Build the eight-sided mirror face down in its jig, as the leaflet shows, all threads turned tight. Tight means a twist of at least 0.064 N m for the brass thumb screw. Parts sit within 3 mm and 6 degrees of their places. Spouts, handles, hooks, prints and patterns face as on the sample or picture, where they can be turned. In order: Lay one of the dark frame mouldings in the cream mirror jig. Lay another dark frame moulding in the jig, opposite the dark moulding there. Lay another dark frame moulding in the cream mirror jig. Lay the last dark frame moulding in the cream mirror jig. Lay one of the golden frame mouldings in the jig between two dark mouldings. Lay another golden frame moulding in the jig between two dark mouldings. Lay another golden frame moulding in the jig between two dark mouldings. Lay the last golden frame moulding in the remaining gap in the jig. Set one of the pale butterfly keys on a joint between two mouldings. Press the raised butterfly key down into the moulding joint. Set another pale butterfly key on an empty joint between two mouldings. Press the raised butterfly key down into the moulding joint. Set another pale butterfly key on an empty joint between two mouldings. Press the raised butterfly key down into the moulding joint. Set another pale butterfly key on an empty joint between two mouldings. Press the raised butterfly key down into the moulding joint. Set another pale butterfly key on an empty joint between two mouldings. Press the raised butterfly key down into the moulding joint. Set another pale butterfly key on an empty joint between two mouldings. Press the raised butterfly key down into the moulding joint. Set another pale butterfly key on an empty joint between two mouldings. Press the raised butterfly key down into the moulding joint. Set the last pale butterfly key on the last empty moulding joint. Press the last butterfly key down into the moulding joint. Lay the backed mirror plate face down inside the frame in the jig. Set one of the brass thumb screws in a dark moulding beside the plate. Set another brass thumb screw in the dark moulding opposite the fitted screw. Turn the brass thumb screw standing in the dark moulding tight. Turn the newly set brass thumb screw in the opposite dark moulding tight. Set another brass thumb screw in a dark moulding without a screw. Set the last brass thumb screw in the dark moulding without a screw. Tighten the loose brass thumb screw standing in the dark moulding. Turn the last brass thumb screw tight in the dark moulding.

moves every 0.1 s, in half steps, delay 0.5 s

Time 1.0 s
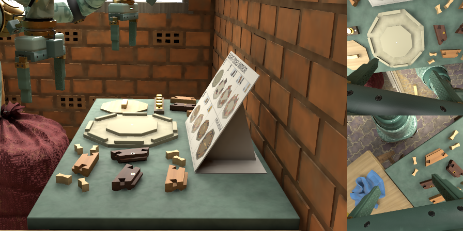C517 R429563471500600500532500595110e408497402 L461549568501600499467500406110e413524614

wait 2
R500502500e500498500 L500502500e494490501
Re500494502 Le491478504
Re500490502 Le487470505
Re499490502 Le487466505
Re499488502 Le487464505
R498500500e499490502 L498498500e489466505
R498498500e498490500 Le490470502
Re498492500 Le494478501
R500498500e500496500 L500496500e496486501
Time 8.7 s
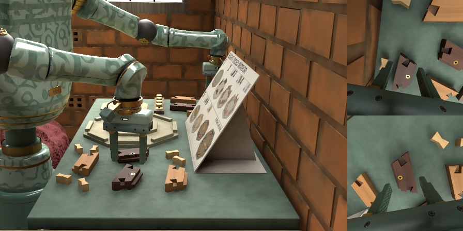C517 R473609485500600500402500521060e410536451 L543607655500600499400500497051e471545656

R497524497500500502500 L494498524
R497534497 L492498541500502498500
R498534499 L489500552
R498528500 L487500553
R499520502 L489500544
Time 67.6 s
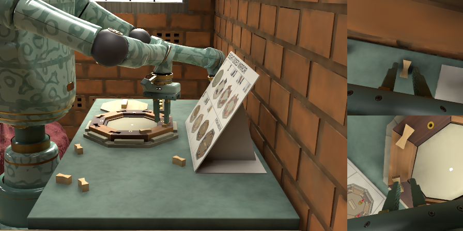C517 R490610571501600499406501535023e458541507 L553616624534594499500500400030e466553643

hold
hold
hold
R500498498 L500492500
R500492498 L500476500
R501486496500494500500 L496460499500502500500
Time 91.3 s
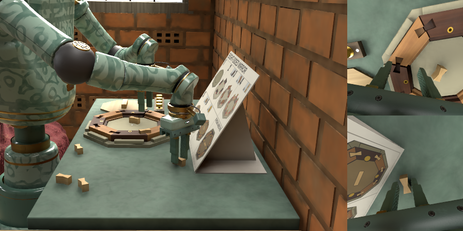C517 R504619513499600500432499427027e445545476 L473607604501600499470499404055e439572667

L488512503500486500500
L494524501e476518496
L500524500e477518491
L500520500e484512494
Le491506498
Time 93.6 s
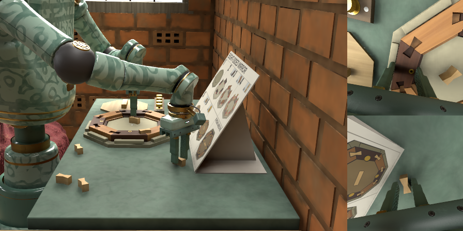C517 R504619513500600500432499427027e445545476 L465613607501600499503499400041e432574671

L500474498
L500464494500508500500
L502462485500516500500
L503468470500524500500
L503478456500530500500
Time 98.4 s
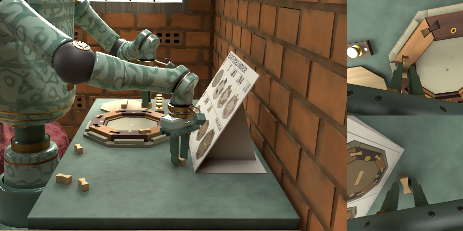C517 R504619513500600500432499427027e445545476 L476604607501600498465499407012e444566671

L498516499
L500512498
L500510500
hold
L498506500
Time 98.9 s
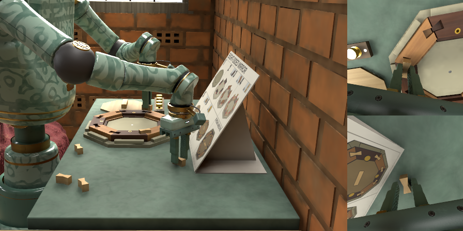C517 R504619513499600500432499427027e445545476 L476608607500600500464500407012e443567670

hold
hold
hold
L498502500500500500510
hold
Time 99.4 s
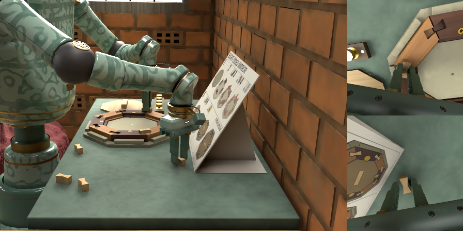C517 R504619513500600500432499427027e445545476 L476609607500600499464500407012e442568670

L498500500
L498494500
L500484500
L500478502
L506482515
L508492525e494496516
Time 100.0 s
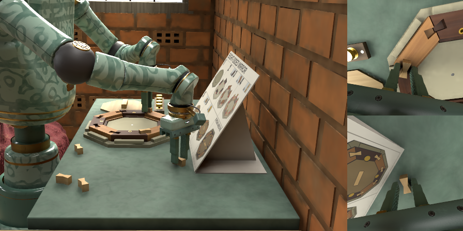C517 R504619513499600500432499427027e445545476 L476610607501600499465500407022e441568670

L505504519e488504509
L500512508e488510501
L500520502
L498526500
L498528500
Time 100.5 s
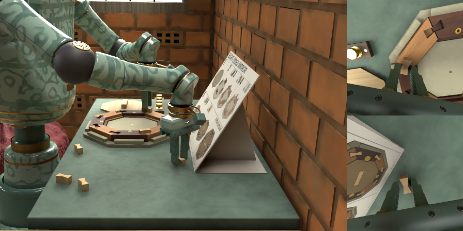C517 R504619513500600500432499427027e445545476 L477606609501600500465500407022e442566672

L498526500
L498528500
L498526500502500501500
L498514500
L498504500
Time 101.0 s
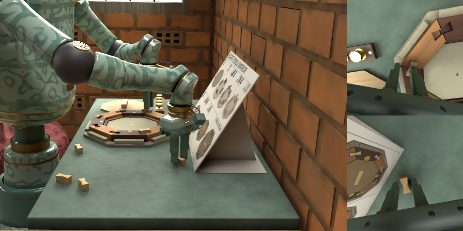C517 R504619513500600500432500427027e445545476 L478609610501600499464499407022e440568672

L498502500
hold
hold
hold
L500500500500500500500
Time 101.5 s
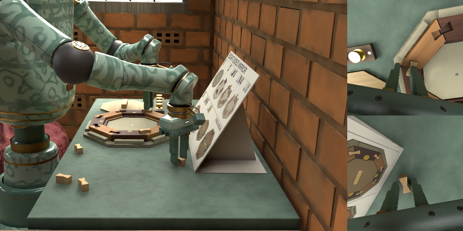C517 R504619513500600500432499427027e445545475 L478609610500600498464498407022e440568673

hold
hold
hold
R500500500500500500473 L498500500500500500529
hold
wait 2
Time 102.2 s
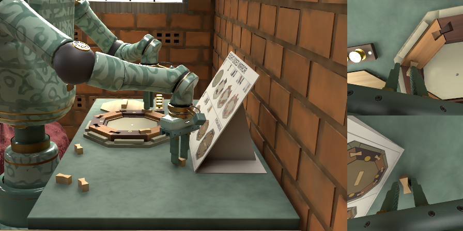C517 R504619513500600500432499427027e445545475 L478609610501600499464499407022e441567673

R498498499
R498486500 L500494500
R500472500 L500488500
R500458506 L505486505501498498500
R496452517500504500500 L515488511502496493500
R493450537500508500500 L535490522502494491500
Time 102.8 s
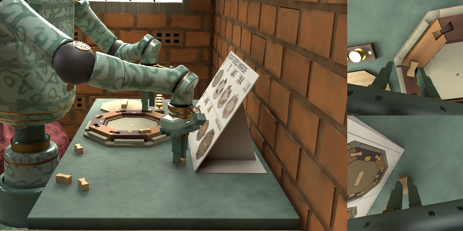C517 R504619513499600500432499427013e445545475 L477609610500600499465499407051e440567673

R491456554500510500500 L552492534501492489500
R489468571500512500500 L568494547501490487500
R488482582500512502500 L577498552501490487500e496500507
R488492588500512502500 L582498555501490487500e499500502
R488496590500512500500 L585498557500490485500
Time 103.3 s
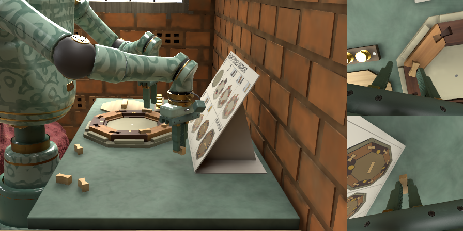C517 R504609516500600500430500429013e446541474 L481606613504600500467501406051e442565674

R487498592500510500500 L587498558500490485500
R487500592500510500500 L587498558500490485500
R487500592500512500500 L589498558500490485500
R486500590502512500500 L589498558500490484500
R487498592502512500500 L587498558500490484500
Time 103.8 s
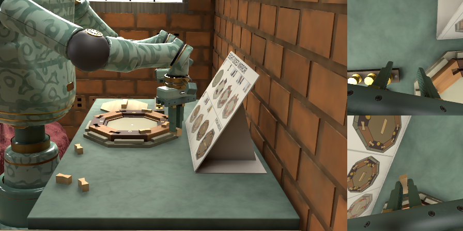C517 R501604538500600499422499437013e453539484 L502605626515599501476505403051e442564676

R487500592500512500500 L587498558500490484500
R487500592500510500500 L589498558498490484500
R488500590500510500500 L587498556498492484500
R489502585502512500500 L582502553500492484500
R487506580501512498500 L577506550500490484500
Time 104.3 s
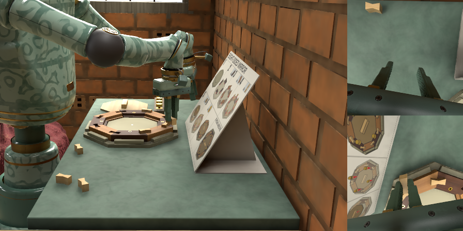C517 R498604560500600500417500444013e457540498 L523605640526597503485507401051e445562675

R490510565500510498500 L564510541498490486500
R492510550500508500500 L549510531499492488500
R495506530500506500500 L527506518500496492500
L510502506
hold
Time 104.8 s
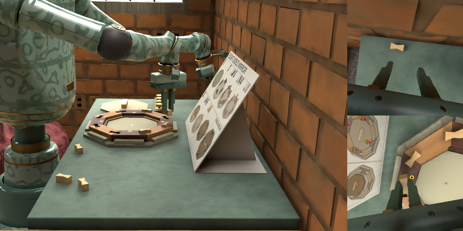C517 R494605585500600500411500454013e459540522 L548606656539592505495507400051e455556669

hold
hold
hold
R498498499
L500498498
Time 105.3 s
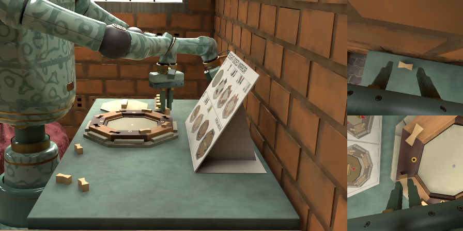C517 R493606592500600499409500458013e458540530 L554607661543590506499506400051e458554666

hold
hold
hold
R498508499
R498518499
R500522498
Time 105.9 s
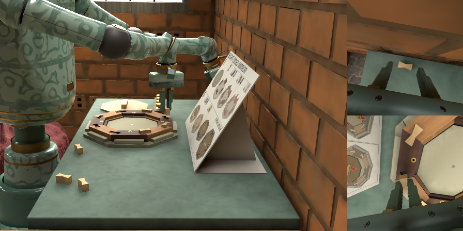C517 R493606592500600499409500458013e458540530 L555607660543590506499507400051e458554666

R500518500
R500512500
R498508500
R498508499
R500506498
hold
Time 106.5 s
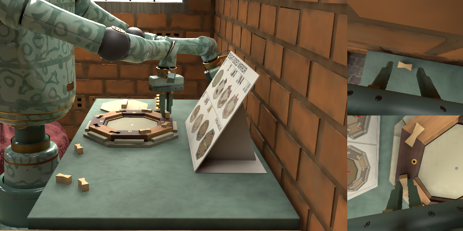C517 R493610592500600499409499458013e457542531 L555607660543590506499507400051e458554666

R500504498500500500500
R500504498500500500510
hold
R500500498
hold
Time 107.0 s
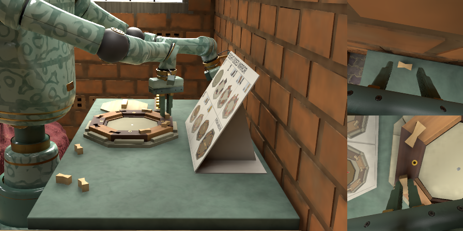C517 R493611592500600499409500458013e457543531 L554607660544590506499507400051e458554666

R498492500 L500500500500500498500
R498484500 L502512501500498498500
R498476499 L506526500500496498500
R486482495 L504532499
R475492490 L500530500
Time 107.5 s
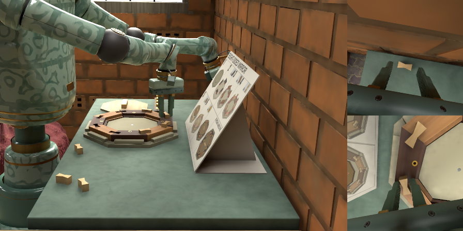C517 R493611592500600499409500458023e457543530 L555607660543590506499507400051e458554666

R477504491 L498524500
R489512499 L498516500
R498522500 L500508500
R500526500
R500528498
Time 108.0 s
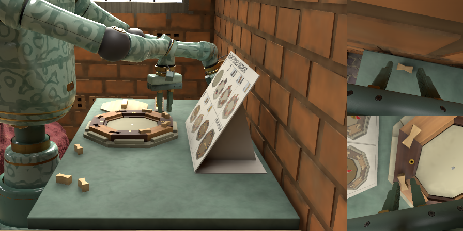C517 R491608591500600499409500458023e458542527 L556614660544589506501506400051e459554663

R500526498
R500528498
R500526498
R498514499
R498504499
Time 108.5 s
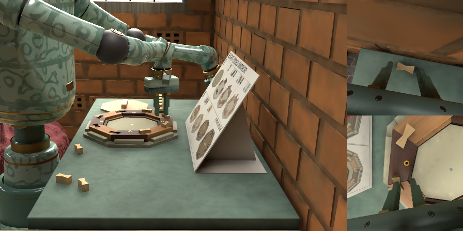C517 R489610591501600500409501458022e457543527 L555616660545589506501506400051e460554662

R500502498
hold
hold
hold
R500500500500500500500
hold
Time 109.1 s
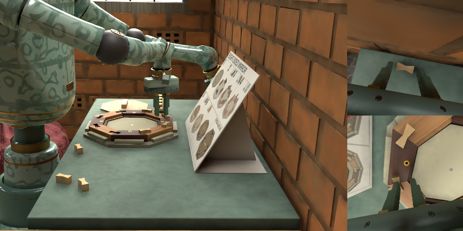C517 R489610591501600500409500458022e457543526 L556616661544589506501506400051e460555662

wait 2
R500500500500500500533 L500500500500500500460
L500500500500500500460
L500498498500500500460
L498500499500500500490
L498498500500500500490
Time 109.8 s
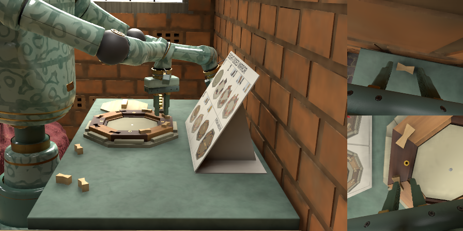C517 R489610591500600500409500458022e457543527 L556616661545589506501506400051e460555662

R498494499 L498486500500500500490
R498488499 L500472498
R495484497500502500500 L492458494499506502500
R491484496500506500500 L481450488499514504500
R480488495500508500500 L462452479500522506500
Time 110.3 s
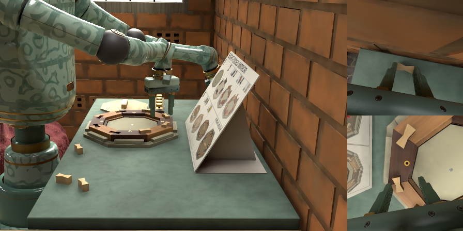C517 R490610591500600500409500458055e457543527 L556616660544589506501506400034e459555662

R469492491500510500500 L443458469500526508500
R462494489500512500500 L426468459500530508500
R456496489500512502500 L413480452500532508500
R453498487499512502500 L406492448500532506500
R451498486498510500500 L404498446498530507500
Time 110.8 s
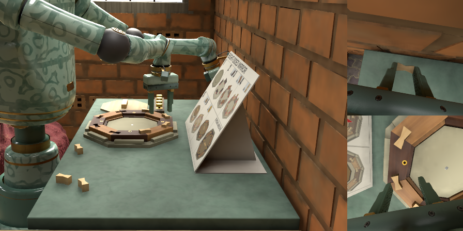C517 R488607590500600500408500461055e458542524 L552606658543590502492506400034e456555668

R451500486500510500500 L401500445498532507500
R451500488500512500500 L401500445497532505500
R451500486500512502500 L402502447497532505500
R451498488500510502500 L402502447497532505500
R453500485498510500500 L401500445497532503500
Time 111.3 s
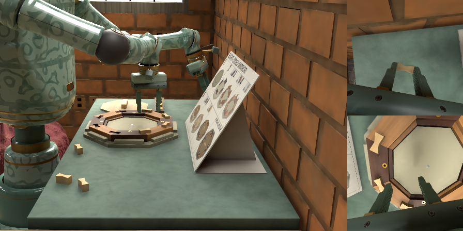C517 R476606587500600499404500471055e459542517 L529601646537592492465506406034e443560680

R453500485498512500500 L401500443497532503500
R451500486500512500500 L401500445496532501500
R451500488500510502500 L402500447494532501500
R454498489500510502500 L401502445494532500500
R456498489500512500500 L401502445494532500500
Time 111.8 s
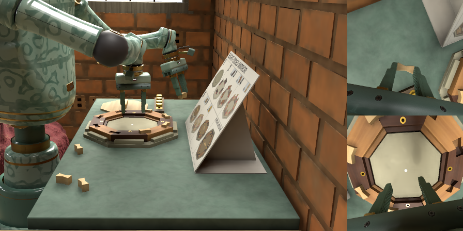C517 R464606584500600500402500481055e458542511 L504601632531593481440503420034e431560689

R465500491500510500500 L406500448494532500500
R473500492498508500500 L413498452493532498500e470510504
R484500496 L428498461495528497500
L445500471495522497500
L469500483496514499500
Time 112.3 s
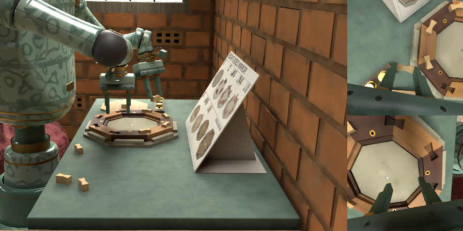C517 R451606580501600500400501492055e458541508 L478601618525592469420501440034e422560694

L488500493
L498500499500502500500
hold
hold
R502498501 L504498499 B499500500
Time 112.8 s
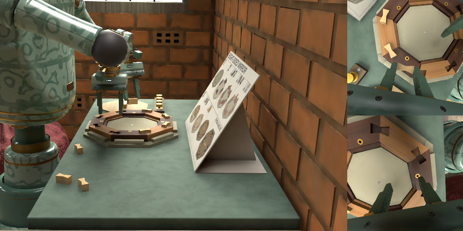C517 R448606579500600499400500496055e458541508 L462601609519590460409501459034e417561694

R509498502 L510498499 B496499500
R516500500 L515500502 B492499500
R520500499 L519500501 B489499500
R523498500 L523498500 B487498500
R525498502 L525498502 B487498500
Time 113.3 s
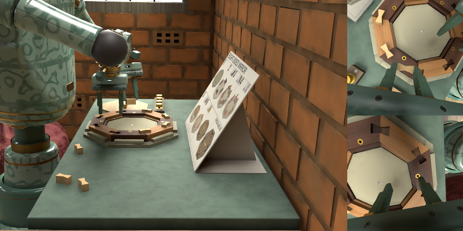C517 R448606579500600499400500496055e458541508 L462601609519590460409501460034e417561694

R525500502e497506497 L527498501 B487498500
R523500500 L523500500 B488498500
R517500502 L517500502 B490498500
R511500501 L511500501 B494499500
L506500500
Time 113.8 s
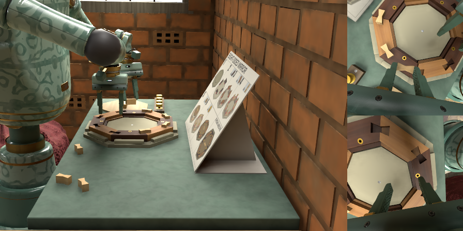C517 R448606579500600499400500495055e453541508 L461601609519590460409501460034e414562693

R502500500
hold
hold
hold
R477506498
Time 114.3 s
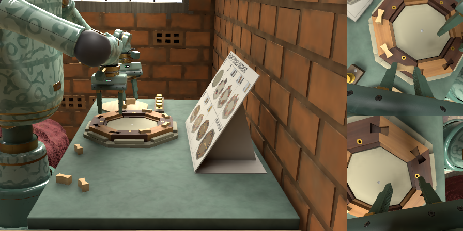C517 R448606579500600499400500496055e448542507 L461601609519590460409501460034e412562692

R453512495500502500500
R445514496
R450514496
R470520497
R489526499
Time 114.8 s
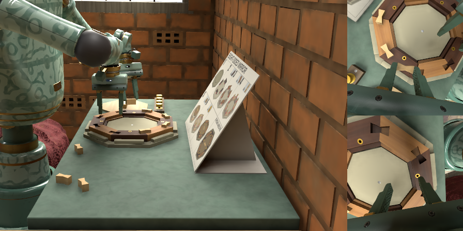C517 R446607579500600499400500495055e448542507 L462601609519590460409501460034e412562691

R500524500
R500520500
hold
hold
hold
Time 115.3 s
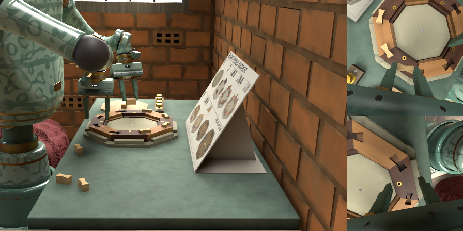C517 R437612578500600499400500496055e447546507 L461601609519590460409501460034e412562692

R500500500502500500460
R502500500502500500460
R502500500500500500460
R500500500500500500490
R500500500500500500490
R500500502500500500490
